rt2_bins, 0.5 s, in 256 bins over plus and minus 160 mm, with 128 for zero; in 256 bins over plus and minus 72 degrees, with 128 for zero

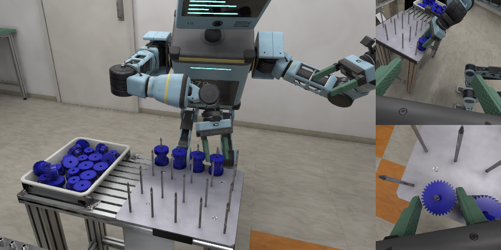R 575 38 63, 44 18 -88, 38 -92 0, 55. L 491 357 307, 6 -87 -50, -99 -12 8, 110. Base. Camera 1338 -5 555, -89 -7 -44, -9 100 3

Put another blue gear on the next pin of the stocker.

0 123 125 149 128 128 128 128 128 128 128 128 128 128 0 128 128 128
